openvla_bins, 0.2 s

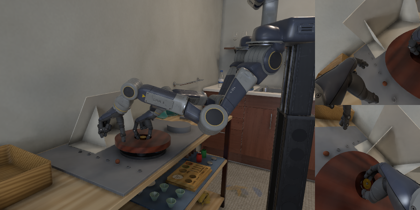R -70 154 1109, -1 98 20, -93 -8 35, 32, tips 12 23 124, 24 70 125, 6 69 124, -9 40 59, -21 40 53. L -181 129 939, -1 98 20, 85 11 -51, 92, tips 15 7 124, 24 -101 126, 6 -101 125, -10 -40 66, -22 -39 60. Base. Camera 455, 1 -98 -20

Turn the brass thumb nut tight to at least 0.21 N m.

128 127 127 128 115 125 88 128 127 128 128 129 128 128 129 128 128 128 128 128 128 128 128 128 128 128 128 128 246 128 128 128 128 128 128 128 128 128 128 128 128 128 128 128 128 128 128
